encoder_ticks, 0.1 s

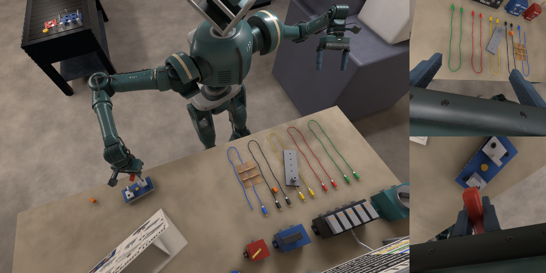R joints 86 122 -94 110 -90 82 28, 191 -581 141, 1 1 -100, -64 -77 -1, 16. L joints -11 60 52 133 -80 91 10, 343 339 321, 58 -45 -68, -42 -88 23, 110. Torso joints 485. Base. Camera 667 -466 1025, -45 22 -87, 56 83 -7
3024,3436,979,3303,1023,2979,2362,16,1924,2728,2645,3563,1139,3087,2167,110,485,0,0,2048

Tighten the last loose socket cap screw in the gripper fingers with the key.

3037,3438,963,3304,1012,2975,2692,0,1921,2724,2644,3565,1134,3086,2164,110,488,0,0,2048
